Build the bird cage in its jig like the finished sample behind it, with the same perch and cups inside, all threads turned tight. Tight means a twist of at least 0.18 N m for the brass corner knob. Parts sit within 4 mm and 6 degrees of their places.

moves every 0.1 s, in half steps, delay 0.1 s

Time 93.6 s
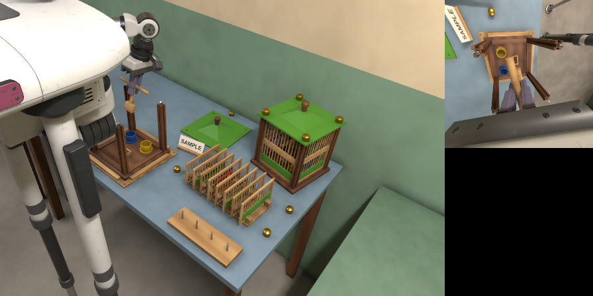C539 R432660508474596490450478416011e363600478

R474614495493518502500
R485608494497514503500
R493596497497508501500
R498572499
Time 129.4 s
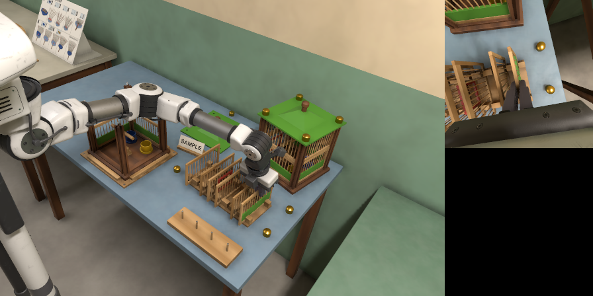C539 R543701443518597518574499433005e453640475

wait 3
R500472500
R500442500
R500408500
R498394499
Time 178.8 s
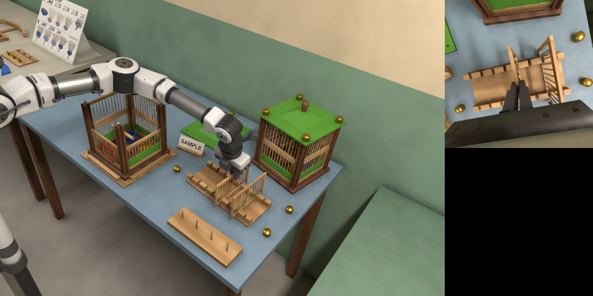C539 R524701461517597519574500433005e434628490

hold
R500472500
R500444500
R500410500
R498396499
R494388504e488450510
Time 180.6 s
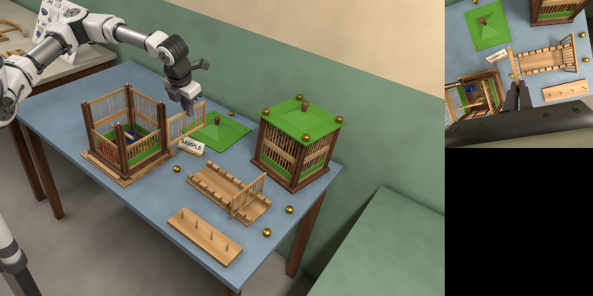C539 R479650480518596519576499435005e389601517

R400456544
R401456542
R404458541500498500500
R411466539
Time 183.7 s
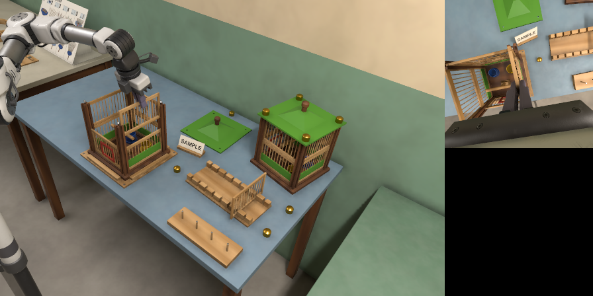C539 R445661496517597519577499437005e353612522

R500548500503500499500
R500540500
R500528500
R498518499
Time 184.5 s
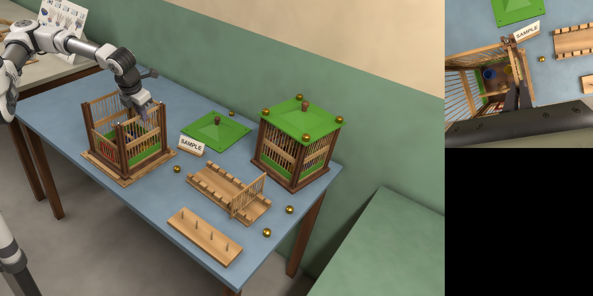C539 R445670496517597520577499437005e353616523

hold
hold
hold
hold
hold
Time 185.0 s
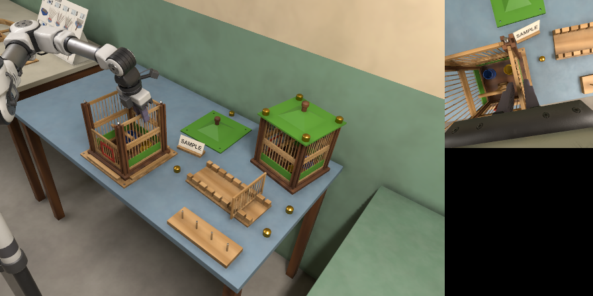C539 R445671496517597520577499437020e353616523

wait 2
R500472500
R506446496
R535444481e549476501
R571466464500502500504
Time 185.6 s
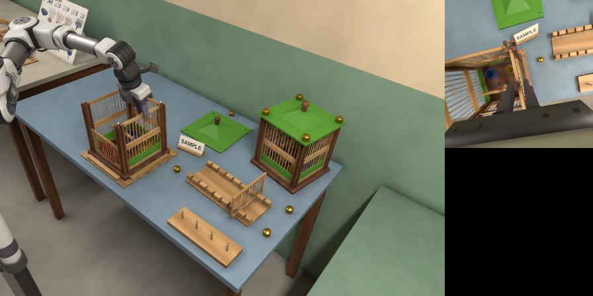C539 R447663495517596520578499437020e356612523

R597498453
R604518449
R603528447500502500500
R605530447
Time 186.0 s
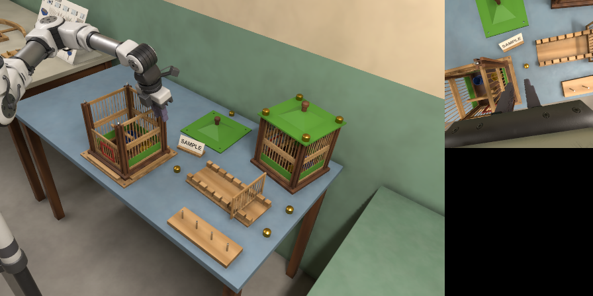C539 R467665485517597519577499436024e380612521

R606532445500502500500
R608532446500502500500
R605530447
R605530447
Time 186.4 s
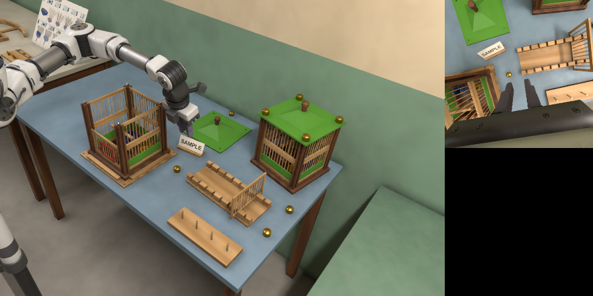C539 R487671474516597519576500435024e403614514

R605530447501502498500
R607530448499504497500
R607532448
R607532448
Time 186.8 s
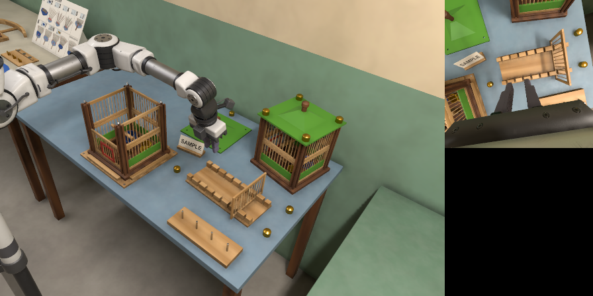C539 R508677463517597518575500434024e422617501

R605532447500502500500
R604532449
R596534455501504498500
R581538460
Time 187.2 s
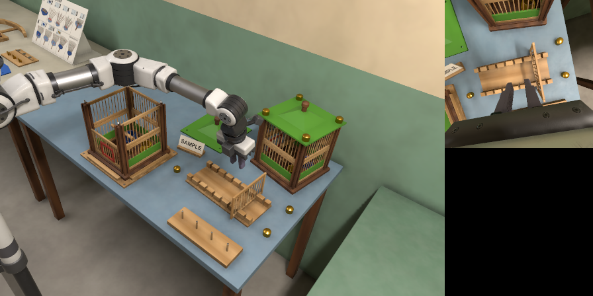C539 R529683453516597518574500433024e438621483

R555540473
R531536486
R513524499
hold
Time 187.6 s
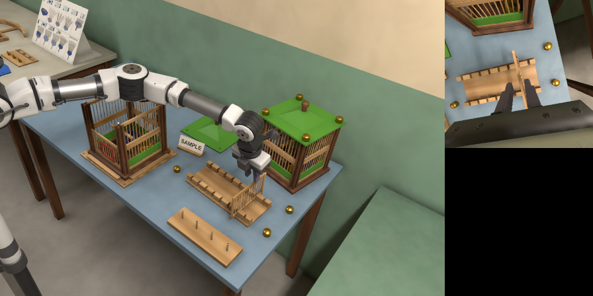C539 R536690449517597518574500432024e444625474

hold
hold
R500514500
R500530500
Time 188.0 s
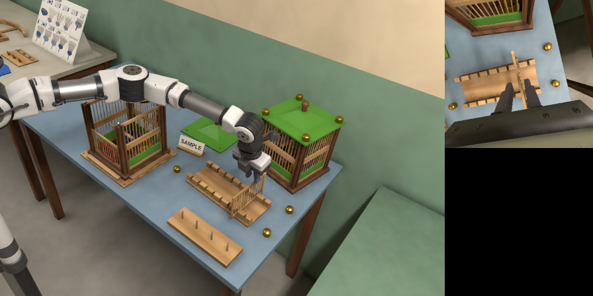C539 R537691449518597518574499432024e444626475

R500542500500498500500
R500542500
R500534500
R499524502
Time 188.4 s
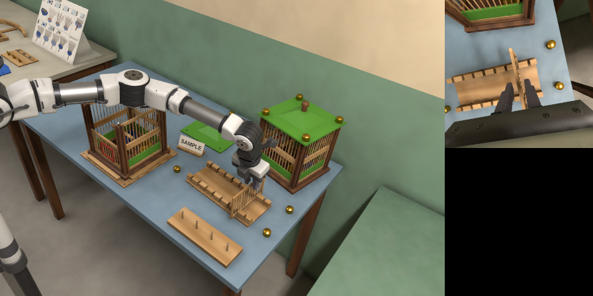C539 R537699449518597518574499433024e444630474

R499514502
hold
hold
R501498498500500500476
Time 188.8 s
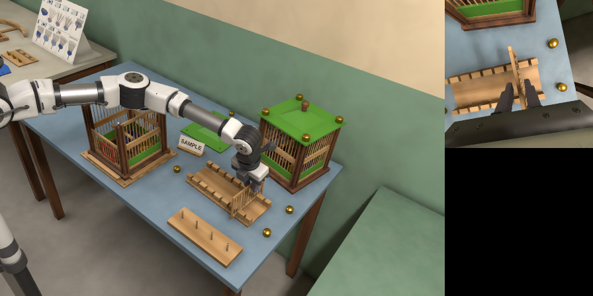C539 R537701449518597518574499433024e444631474

hold
hold
hold
hold
hold
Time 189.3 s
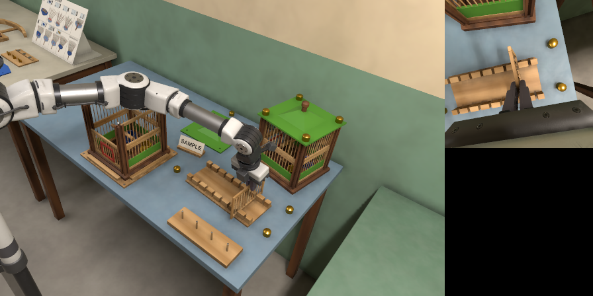C539 R537701449517597518574499433005e444631473

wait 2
R500472500
R500440500
R499404502
R499390502
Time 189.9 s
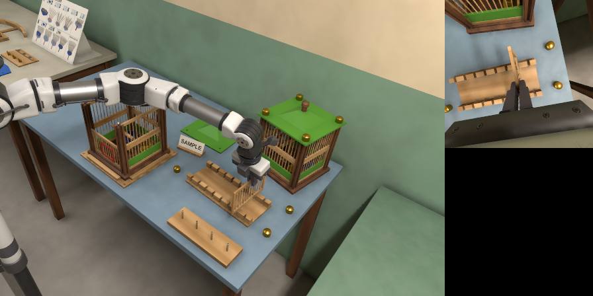C539 R537690449518597519574499433005e444625475

R497380501500502500500
R496380500499504502500
R483380504499510502500e486448516
R471384509500518500500
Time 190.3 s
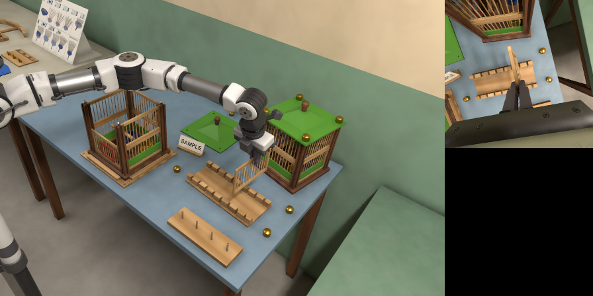C539 R535666449518597517572499431005e442614476

R451394516500528500500
R437406521500536500500
R419422528499540502500
R405436531499540502500
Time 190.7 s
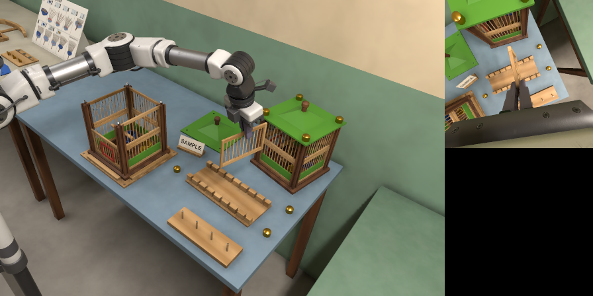C539 R524647453522597513554499416005e432605489

R396454534499540502500
R391466534500540500500
R388478537499540502500
R386486537499542502500e401516572
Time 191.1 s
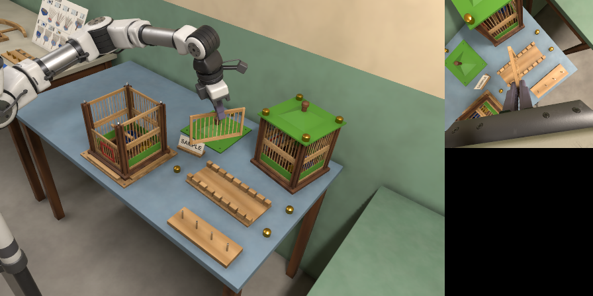C539 R502639460526596507530499404005e414602505

R386492537499542502500e399524565
R386496537499540502500e397530558
R384496538499540502500
R384496538499542502500
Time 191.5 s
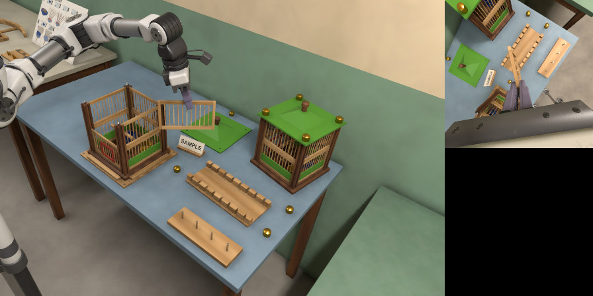C539 R480637468526596500502499400005e393607517

R384496538499542502500
R384496536499540502500
R384496536499540502500
R384496536499540502500e379526510
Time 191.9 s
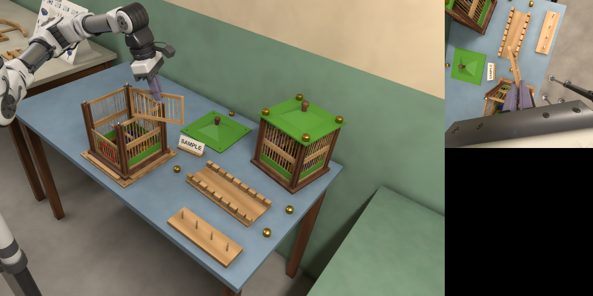C539 R457636475526596493474500403005e371614523

R384496538499542502500e371518501
R384494538499542502500e365504490
R384496538497540501500e361500478
R386496537497534501500e359492467
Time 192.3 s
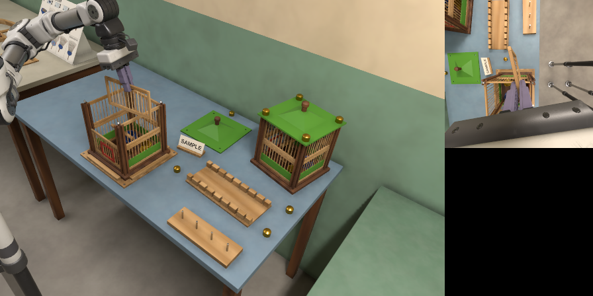C539 R434635483522596486448500414005e344616521

R393502535499526502500e370490458
R407510532500518500500e392508458
R437520521e428524469
R464526512e458528480
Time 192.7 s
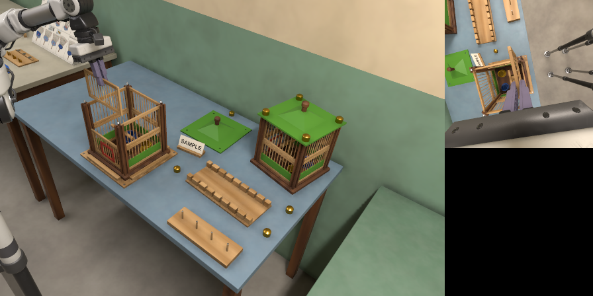C539 R415636488521596483437500422005e322618514

R485520505499502502500
hold
hold
hold
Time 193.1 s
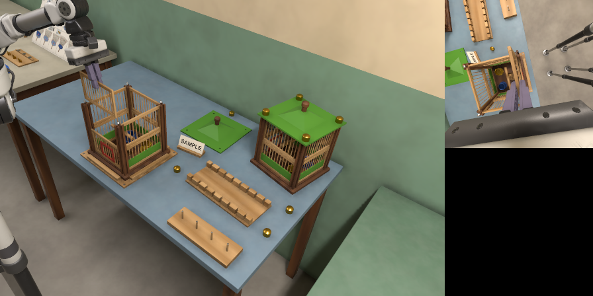C539 R413639489520596483436500423005e320619513

R499514502
R499526502
R499530502
R500522500
R500516500
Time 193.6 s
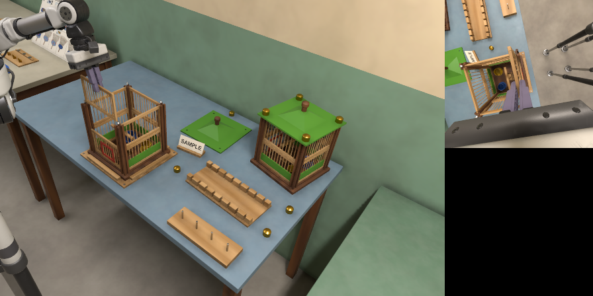C539 R413643490520596483436500423005e319623512

R500512500
R500510500
R500510500
hold
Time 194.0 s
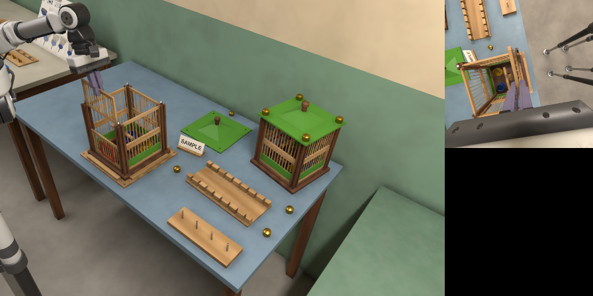C539 R413646489520596483436500423005e319624512

hold
hold
R500520500
R500544500
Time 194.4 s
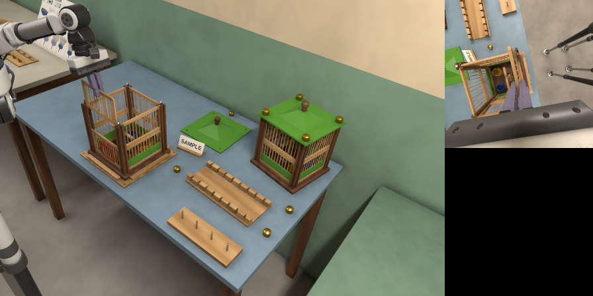C539 R413647489520596483437500423005e319625512

R498564499
R498570499
R501568498
R501560498
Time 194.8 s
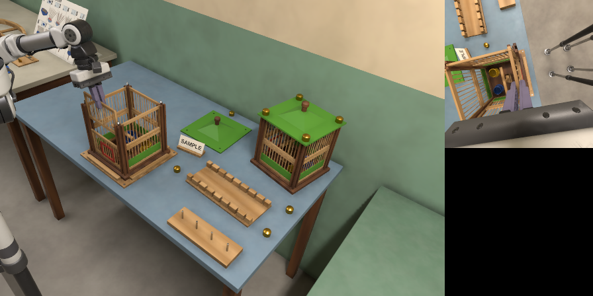C539 R413661489520596483436499423005e316633510

R500548500
R500538500
R500528500
R500520500
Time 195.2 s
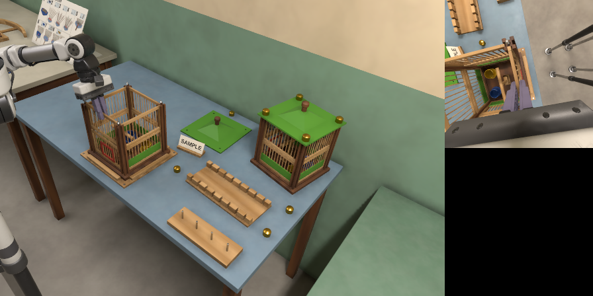C539 R413669489520596483437500423005e315638508

hold
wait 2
R500502500500500500515
hold
hold
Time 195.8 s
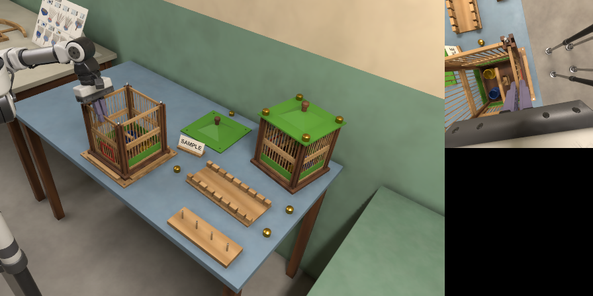C539 R413670489520596483437500423005e315639508

hold
R500500500
hold
hold
hold
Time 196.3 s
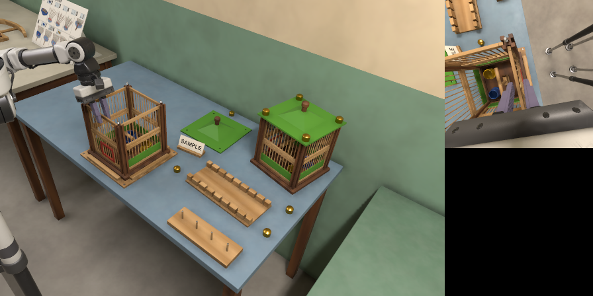C539 R413670489520596483437500423020e315639508

R500476500
R500450500
R500436500
R500442500
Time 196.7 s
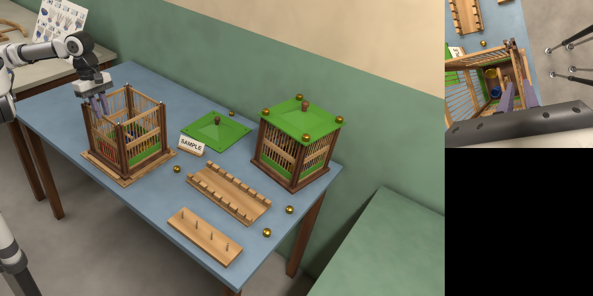C539 R413662489520596483437500423020e316634510

R500464500
R500486500
hold
R500500500
hold
B501501500
B505505500
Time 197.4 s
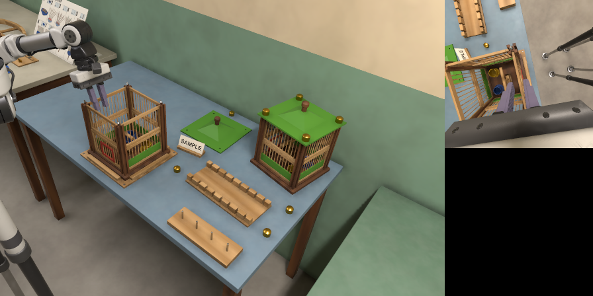C539 R413658489520596483437500423020e317631510

B511511500
B518518500
B525525500
B530531500
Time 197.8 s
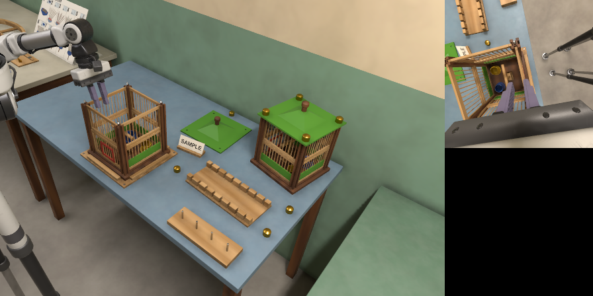C539 R413658496520596483437500423020e316631519

B534535500
B537538500
B541541500
B543544499
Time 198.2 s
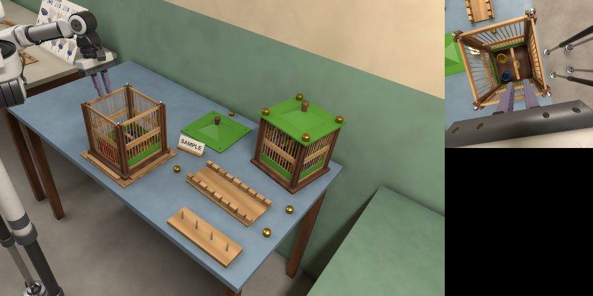C539 R410658516520596483437500423020e313631540

B544545499
B544546500
B543545500
B542543500
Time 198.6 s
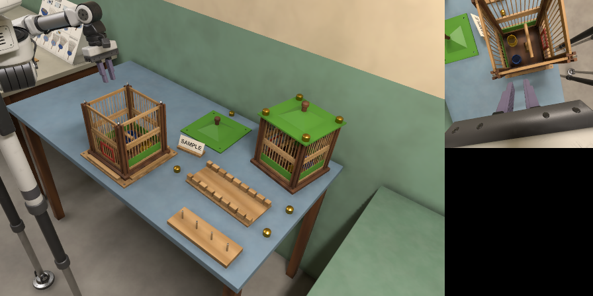C539 R407658541520596483436500423020e310631565

B539539500
B535536500
B531531500
B526527500
